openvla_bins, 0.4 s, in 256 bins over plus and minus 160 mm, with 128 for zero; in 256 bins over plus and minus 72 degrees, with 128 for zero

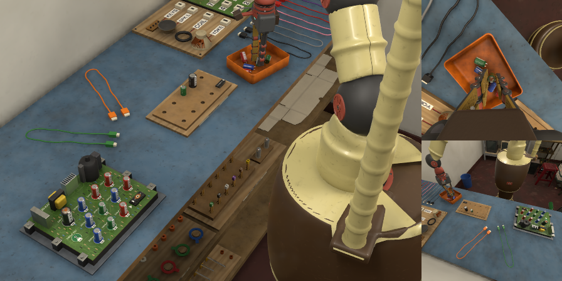R 157 -265 1964, -2 73 69, 21 67 -71, 18. Camera 1961, 1 -73 -69

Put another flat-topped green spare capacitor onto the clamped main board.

128 128 128 128 128 128 54
